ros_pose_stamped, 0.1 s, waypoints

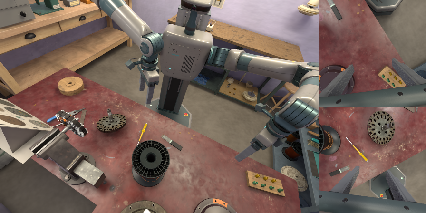R 488 -135 230, 0 -4 -100, -79 -61 3, 80. L 626 363 198, 0 -1 -100, -76 65 0, 115. Base. Camera 990 -12 747, -66 -5 -75, -22 97 13
right_pose: {position: {x: 0.4884, y: -0.1346, z: 0.2303}, orientation: {x: 0.897, y: -0.441, z: 0.007, w: 0.018}}
right_gripper: {position: 0.0800}
left_pose: {position: {x: 0.6259, y: 0.3629, z: 0.1984}, orientation: {x: 0.417, y: -0.909, z: 0.003, w: 0.003}}
left_gripper: {position: 0.1150}
base: {forward: 0.0000, left: 0.0000, turn_left: 0.000}

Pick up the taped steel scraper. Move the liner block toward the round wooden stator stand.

right_pose: {position: {x: 0.5425, y: -0.0151, z: 0.1760}, orientation: {x: 0.753, y: -0.657, z: 0.012, w: 0.019}}
right_gripper: {position: 0.0624}
left_pose: {position: {x: 0.6582, y: 0.4925, z: 0.1327}, orientation: {x: 0.615, y: -0.788, z: 0.002, w: 0.002}}
left_gripper: {position: 0.1110}
base: {forward: 0.0003, left: -0.0005, turn_left: 0.001}
